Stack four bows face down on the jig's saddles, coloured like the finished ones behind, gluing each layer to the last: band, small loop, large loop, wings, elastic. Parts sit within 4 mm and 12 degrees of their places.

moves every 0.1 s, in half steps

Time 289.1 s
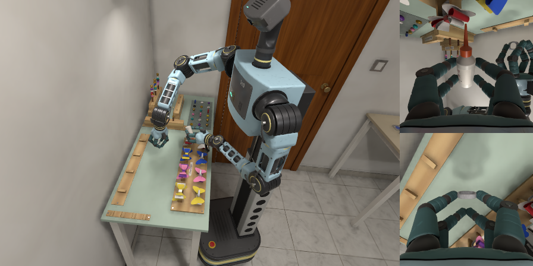C541 R459714474491599512581500558030t518478631i519524631m481506630r481493630e491625530 L502701484435531569427500432027t519521631i519478631m481478631r481521631e572667379

Li503507498 B500500433
Li503507498 B500500438
Li503507498 B500500445
Li503507498 B500500452
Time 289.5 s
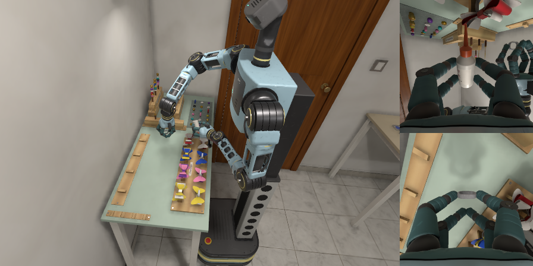C541 R467714495493599514591501542030t518478631i519524631m481506630r481493630e509625543 L511701497449531580416500446027t519521631i519478631m481478631r481521631e560667381

Li503507498 B500499460
Li503507498 B500499468
Li503507498 B500500476
Li503507498 B500500484
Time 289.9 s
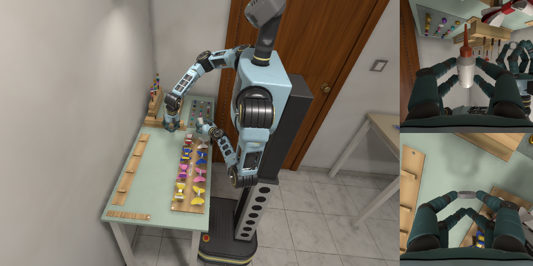C541 R472714506494599514595501533030t518478631i519524631m481506630r481493630e519625550 L516701503457531585411500455027t519521631i519478631m481478631r481521631e554667383

Li503507498
Li503507498
Li503507498
Li503507498
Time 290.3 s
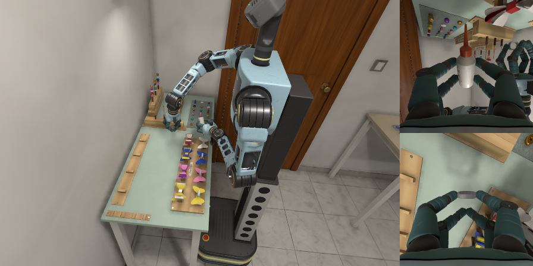C541 R473714507495599515595500532030t518478631i519524631m481506630r481493630e521625550 L517701504458531586410500456027t519521631i519478631m481478631r481521631e553667383

Li503507498
Li503507498
Li503507498
Li503507498
Li503507498
Li503507498
Li503507498
Li503507498
Li503507498
L502500498i503507498
L502516496i503507498
L501534494i503507498
L503554494i503507498
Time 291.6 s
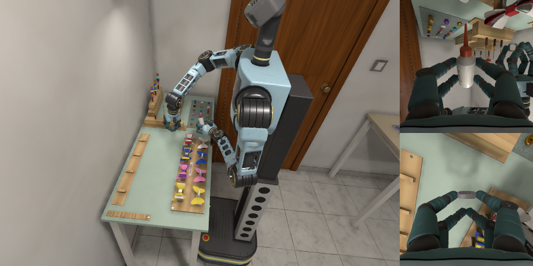C541 R473714507495599515595500532030t518478631i519524631m481506630r481493630e521625550 L517703504458531586410500456027t519521631i519478631m481478631r481521631e554667384

L503564494i503507498e550494531
L507562495i503507498e521498526
L507552495i503507498
L504532496i503507498
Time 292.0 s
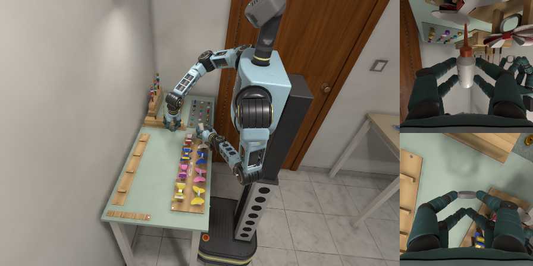C541 R473714507495599515595501532030t518478631i519524631m481506630r481493630e521625550 L517713503458530586410499456027t519521631i519478631m481478631r481521631e559667388

Li503507498
Li503507498
Li503507498
Li503507498
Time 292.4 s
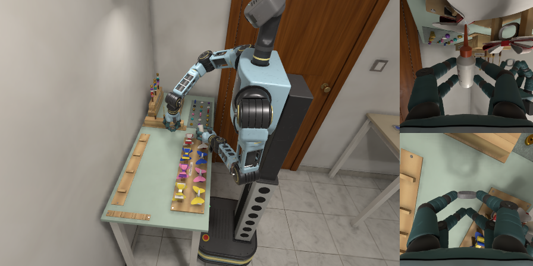C541 R473714507495599515595500532030t518478631i519524631m481506630r481493630e521625550 L517715503458531586410500456027t519521631i519478631m481478631r481521631e557667388

Li503507498
L502492500i503507498
L502474500i503507498e543494505
L499452488i503507498
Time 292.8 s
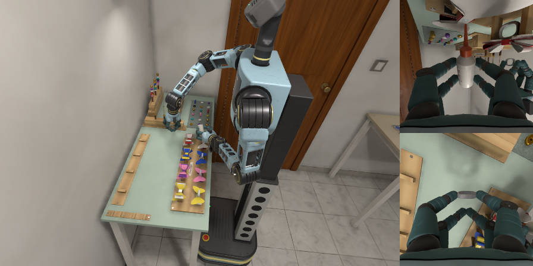C541 R473714507495599515595500532030t518478631i519524631m481506630r481493630e521625550 L517714503458531585410500456027t519521631i519478631m481478631r481521631e559667388

L496432462500498500500i503507498
R510498497500496500500 L494432426500496500500i503507498
R521498492500486500500 L491450388500494500500i503507498
R543498487500472500500 L488470360502492500500i503507498
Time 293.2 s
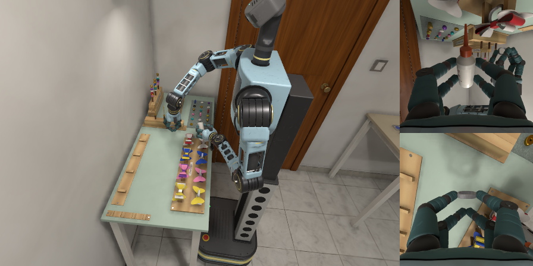C541 R474714507494599514594500534030t518478631i519524631m481506630r481493630e521625551 L516704494457531585411500455027t519521631i519478631m481478631r481521631e557666376

R573498484500454502500 L485482347502492500500i503507498
R602498478502438502500 L486486345502492502500i503507498
R624500476502424502500 L486486355500490502500i503507498
R636500473502416500500 L488488373500492502500i503507498
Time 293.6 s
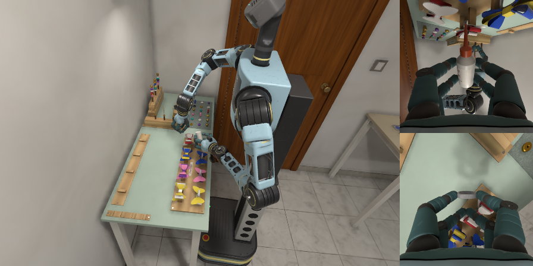C541 R488714503489599513579501561030t518478631i519524631m481506630r481493630e526624556 L514702469453531583413501451027t519521631i519478631m481478631r481521631e566658357

R640500472500412500500 L489492401i503507498
R642500470500410500500e539492528 L494498430498496500500i503507498
R642500470500410500500e534496520 L497500460498496500500i503507498
R632510473500416500500e528502513 Li503507498
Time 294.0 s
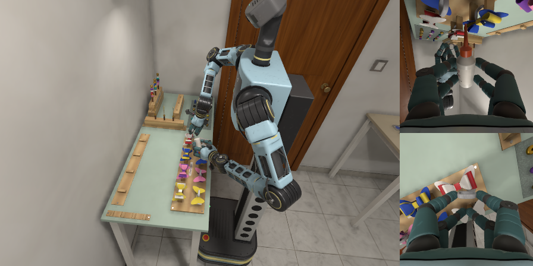C541 R510714499483598506540501592030t518478631i519524631m481506630r481493630e533623561 L512701456451531582414500449027t519521631i519478631m481478631r481521631e579651354

R612528475500430500500e506510499 Li503507498
R582544479500450500500e444496468 Li503507498e515498512
R547550487500470498500e392478438 Li503507498e513498511
R518544498e385468428 Li503507498e511498509
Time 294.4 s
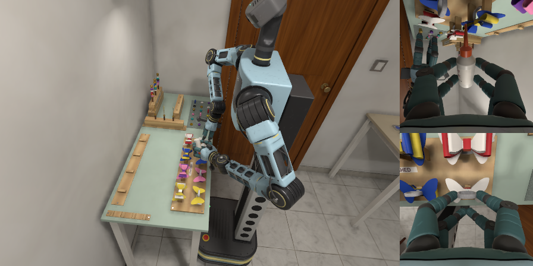C541 R526720495481598500507501600030t518478631i519524631m481506630r481493630e528623557 L512700455450531581415500448027t519521631i519478631m481478631r481521631e581651356

Re422474448 Li503507498e504500504
Li503507498e500500500
Li503507498e500500500
Li503507498e500500500
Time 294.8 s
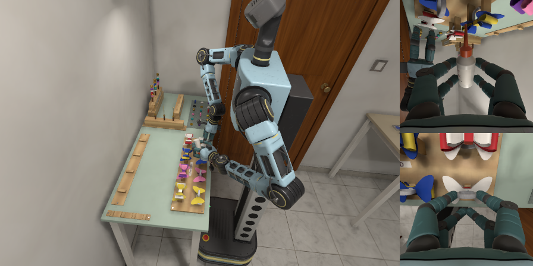C541 R526723495482598500505501600030t518478631i519524631m481506630r481493630e518620551 L512701455450531581415500448027t519521631i519478631m481478631r481521631e582651356

Li503507498e500500500
Li503507498e500500500
R500500498 Li503507498e500500500
L500498500i503507498e498500498
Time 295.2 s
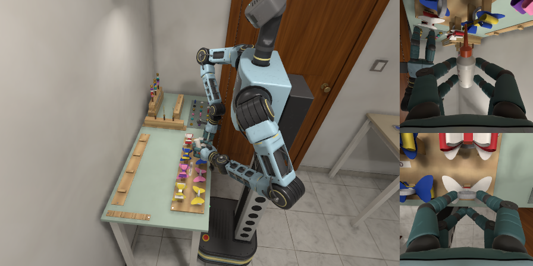C541 R526723495483598500505501600030t518478631i519524631m481506630r481493630e518620551 L512701455450531581415500448027t519521631i519478631m481478631r481521631e582651356

L500498502i503507498e494502499
Li503507498e494502499
L500500500i503507498e496502500
Li503507498e498500500
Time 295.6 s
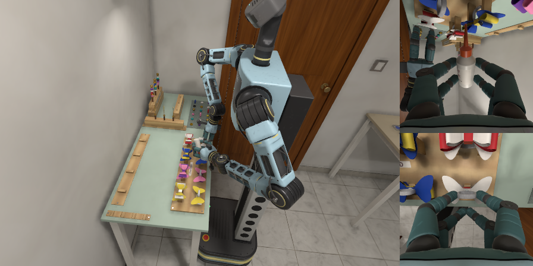C541 R526723495483598500505501600030t518478631i519524631m481506630r481493630e518620551 L512701456450531581415500448027t519521631i519478631m481478631r481521631e581651356

Li503507498e500500500
Li503507498e500500500
Li503507498e500500500
Li503507498e500500500
Li503507498
R502506500 Li503507498
R502514502500500498500e508512501 Li503507498
